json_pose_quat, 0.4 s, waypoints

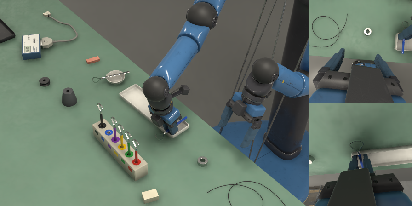R 571 66 24, -30 -5 -95, 20 -98 -1, 20. L 464 248 97, 39 0 -92, 0 -100 0, 94. Camera 1256 1006 1227, -40 -61 -68, -83 55 0
{"right": {"position": [0.571, 0.066, 0.024], "rotation": [0.012, 0.983, 0.098, -0.154], "gripper": 0.020}, "left": {"position": [0.464, 0.248, 0.097], "rotation": [0.000, -0.980, -0.001, -0.200], "gripper": 0.094}}

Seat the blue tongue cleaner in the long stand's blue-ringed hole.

{"right": {"rotation": [0.011, 0.984, 0.098, -0.150], "gripper": 0.000}, "left": {"position": [0.465, 0.248, 0.096], "rotation": [0.001, -0.980, -0.002, -0.201]}}
